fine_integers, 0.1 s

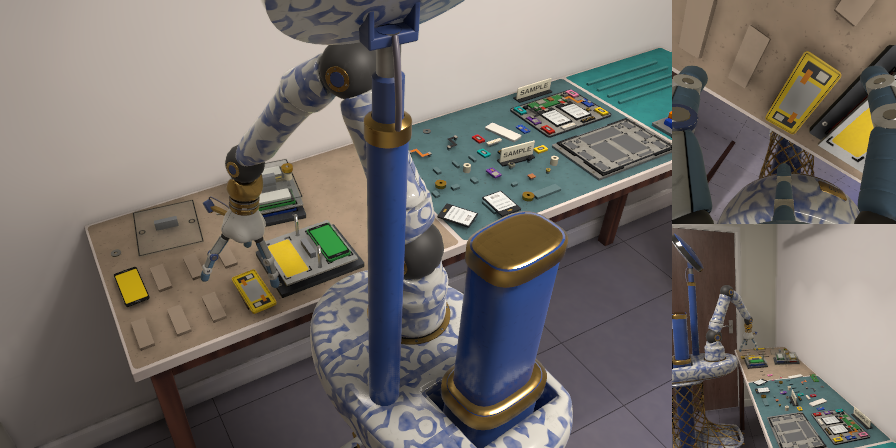R 367 200 93, 1 16 -99, -9 -98 -16, 142, tips 0 -82 147, 71 41 147, -71 41 147. Base. Camera -598 571 1046, 65 -41 -64, -56 -83 -4
36687,19978,9291,-29780,1370,-73,14210,0,-8226,14690,7124,4100,14685,-7144,4124,14700,0,0,0

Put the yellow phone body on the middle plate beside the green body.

36672,22152,6167,-29688,1269,-141,14210,0,-8266,14700,7119,4088,14692,-7142,4082,14716,-2,8,1
